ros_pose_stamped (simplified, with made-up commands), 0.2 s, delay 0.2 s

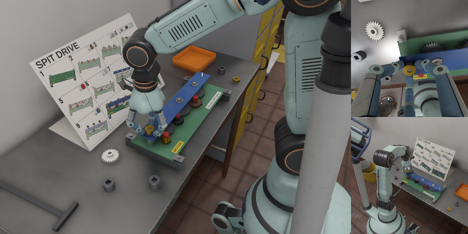R 344 99 955, -1 -1 -100, -62 -78 1, 28, tips 0 -22 146, 19 11 147, -19 12 146. Base. Camera 9 547 1499, 36 -65 -67, -87 -50 1
pose: {position: {x: 0.3445, y: 0.0988, z: 0.9554}, orientation: {x: 0.944, y: -0.329, z: -0.005, w: 0.005}}
gripper: {position: 0.0284}
thumb: {thumb_x: 0.0000, thumb_y: -0.0224, thumb_z: 0.1463}
index: {index_x: 0.0190, index_y: 0.0106, index_z: 0.1470}
middle: {middle_x: -0.0193, middle_y: 0.0115, middle_z: 0.1464}
base: {forward: 0.0000, left: 0.0000, turn_left: 0.000}

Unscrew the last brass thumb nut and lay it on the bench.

pose: {position: {x: 0.3448, y: 0.0988, z: 0.9553}, orientation: {x: 0.926, y: -0.378, z: -0.006, w: 0.003}}
gripper: {position: 0.0111}
thumb: {thumb_x: 0.0000, thumb_y: -0.0161, thumb_z: 0.1438}
index: {index_x: 0.0089, index_y: 0.0057, index_z: 0.1429}
middle: {middle_x: -0.0105, middle_y: 0.0064, middle_z: 0.1430}
base: {forward: -0.0001, left: 0.0000, turn_left: 0.000}
